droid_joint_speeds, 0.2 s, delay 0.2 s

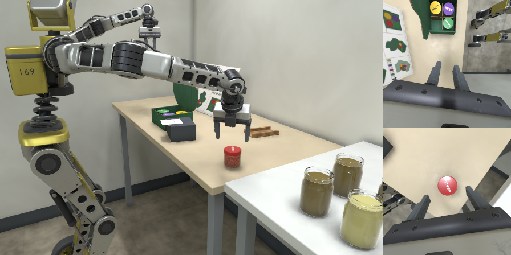R joints 97 69 -114 61 121 -64 -62, 501 -504 922, 26 27 -93, 71 -70 -1, 86. L joints 116 41 -99 65 116 -103 -74, 516 263 1155, -4 -20 -98, -98 20 0, 29. Torso joints 423. Base. Camera -40 -1206 1250, 46 83 -32, 88 -48 0

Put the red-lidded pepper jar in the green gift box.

[-0.40, -0.21, 0.07, -0.19, 0.16, 0.27, -0.11, 0.22, 0.00, -0.01, 0.00, -0.02, 0.00, 0.00, -0.01, 0.74, 0.000, 0.000, 0.000, 0.00]
